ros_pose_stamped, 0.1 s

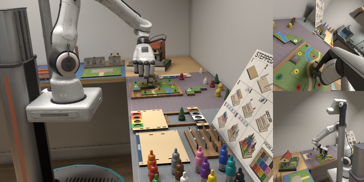R 441 138 38, -2 1 -100, 12 -99 -1, 2, tips 21 49 177, 23 81 178, 9 63 92, -14 60 82, -31 58 75. Base. Camera 542 -1332 464, -11 95 -30, 99 10 -5
pose: {position: {x: 0.4415, y: 0.1381, z: 0.0379}, orientation: {x: -0.998, y: -0.062, z: 0.009, w: 0.004}}
gripper: {position: 0.0016}
thumb: {thumb_x: 0.0210, thumb_y: 0.0493, thumb_z: 0.1769}
index: {index_x: 0.0231, index_y: 0.0811, index_z: 0.1782}
middle: {middle_x: 0.0094, middle_y: 0.0633, middle_z: 0.0920}
ring: {ring_x: -0.0141, ring_y: 0.0597, ring_z: 0.0817}
little: {little_x: -0.0307, little_y: 0.0581, little_z: 0.0745}
base: {forward: 0.0000, left: 0.0000, turn_left: 0.000}

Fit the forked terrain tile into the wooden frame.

pose: {position: {x: 0.4415, y: 0.1383, z: 0.0380}, orientation: {x: -0.998, y: -0.062, z: 0.009, w: 0.004}}
gripper: {position: 0.0000}
thumb: {thumb_x: 0.0215, thumb_y: 0.0493, thumb_z: 0.1764}
index: {index_x: 0.0226, index_y: 0.0826, index_z: 0.1777}
middle: {middle_x: 0.0089, middle_y: 0.0628, middle_z: 0.0986}
ring: {ring_x: -0.0141, ring_y: 0.0577, ring_z: 0.0877}
little: {little_x: -0.0298, little_y: 0.0566, little_z: 0.0785}
